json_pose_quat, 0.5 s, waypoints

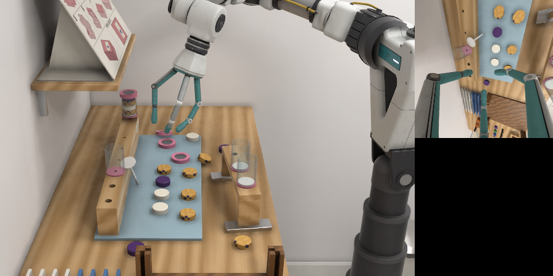R 577 -127 245, 37 16 -91, -77 59 -21, 60, tips 0 -38 199, 32 18 199, -30 17 199. Base. Camera 685 1235 868, -14 -89 -43, -99 15 1
{"arm": {"position": [0.577, -0.127, 0.245], "rotation": [0.207, -0.450, 0.869, -0.016], "gripper": 0.060, "thumb": [0.000, -0.038, 0.199], "index": [0.032, 0.018, 0.199], "middle": [-0.030, 0.017, 0.199]}, "base": [0.000, 0.000, 0.000]}

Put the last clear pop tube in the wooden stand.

{"arm": {"position": [0.697, -0.179, 0.180], "rotation": [0.238, -0.324, 0.915, -0.046], "gripper": 0.071, "thumb": [0.000, -0.041, 0.199], "index": [0.037, 0.021, 0.199], "middle": [-0.036, 0.021, 0.199]}}
